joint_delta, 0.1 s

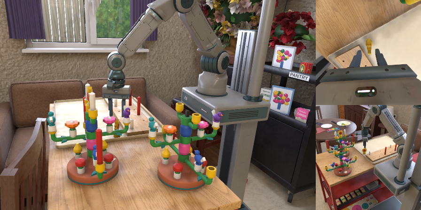R joints -25 41 -21 103 22 40 102, 565 83 115, 0 0 -100, 94 -35 0, 40. Torso joints 589. Base. Camera 741 1062 493, -33 -89 -32, -94 33 4

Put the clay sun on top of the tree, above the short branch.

R504507503500504491496500 B500500500
